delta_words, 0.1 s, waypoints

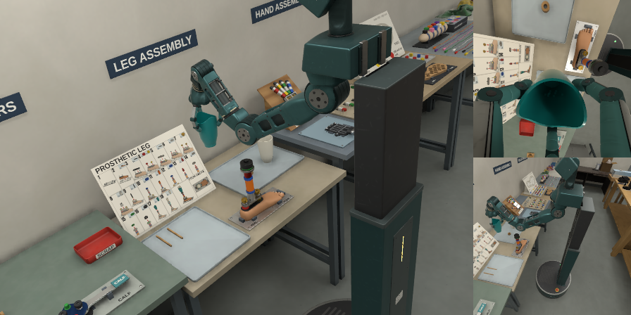R -217 721 1537, 0 100 0, 41 0 -91, 72, tips 0 -44 152, 39 22 152, -38 22 152. Base. Camera 1119, -7 50 86, 99 14 0

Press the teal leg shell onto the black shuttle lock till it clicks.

R up 1 close 14t500518496i479484493m521485494 B417500499
